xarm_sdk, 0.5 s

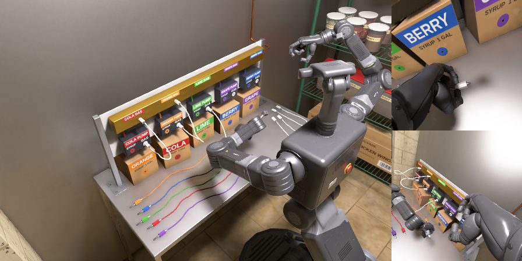R 341 -312 458, 20 42 -88, 79 47 40, 18, tips 17 24 106, 17 70 108, 6 44 74, -10 40 66, -22 39 59. L 478 -148 -4, 3 -24 -97, -99 -12 0, 2, tips 18 -34 106, 22 -57 108, 6 -45 63, -10 -43 56, -22 -42 51. Base. Camera -333 810 1103, 61 -46 -64, -64 -76 -6
right.set_servo_cartesian([341.0, -311.6, 458.0, 155.4, -13.9, 126.9])
right.set_gripper_position(159)
right.move_thumb(16.6, 24.0, 106.2)
right.move_index(17.2, 70.2, 108.0)
right.move_middle(6.3, 43.8, 73.8)
right.move_ring(-9.6, 40.1, 66.0)
right.move_little(-21.6, 39.4, 59.3)
left.set_servo_cartesian([477.6, -147.6, -3.7, -179.9, -14.0, -83.0])
left.set_gripper_position(17)
left.move_thumb(17.7, -33.9, 105.7)
left.move_index(22.3, -56.8, 107.5)
left.move_middle(6.4, -44.8, 63.3)
left.move_ring(-10.4, -42.7, 56.1)
left.move_little(-21.7, -41.7, 51.2)
base.move(0.0, 0.0, 0.0)

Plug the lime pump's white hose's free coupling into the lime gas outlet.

right.set_servo_cartesian([341.5, -311.9, 457.8, 155.4, -13.9, 126.9])
right.move_thumb(16.6, 24.4, 106.2)
right.move_index(17.2, 70.1, 108.0)
right.move_middle(6.3, 43.9, 73.3)
right.move_ring(-9.6, 40.1, 66.1)
right.move_little(-21.3, 39.3, 58.6)
left.set_servo_cartesian([477.2, -147.5, -7.0, -180.0, -13.7, -83.0])
left.set_gripper_position(0)
left.move_thumb(19.8, -47.2, 98.4)
left.move_index(21.4, -42.4, 98.4)
left.move_middle(6.4, -44.9, 63.2)
left.move_ring(-10.6, -43.3, 55.7)
left.move_little(-21.5, -41.4, 50.5)
